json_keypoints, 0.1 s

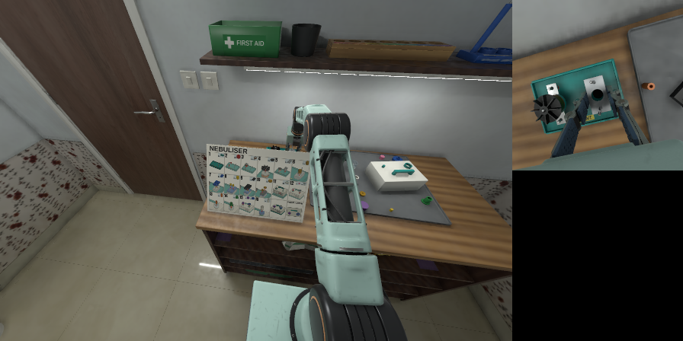R 766 42 54, 26 0 -96, -1 -100 0, 39. Base. Camera 0 146 682, 69 9 -72, 13 -99 0
{"arm": {"points": [734.8, 42.3, 169.7, 766.6, 71.7, 53.9, 766.1, 12.7, 53.9]}, "base": [0.0, 0.0, 0.000]}

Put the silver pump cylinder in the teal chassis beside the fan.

{"arm": {"points": [726.3, 43.4, 170.7, 759.3, 66.5, 55.0, 756.4, 16.9, 54.9]}, "base": [0.0, -0.2, 0.000]}
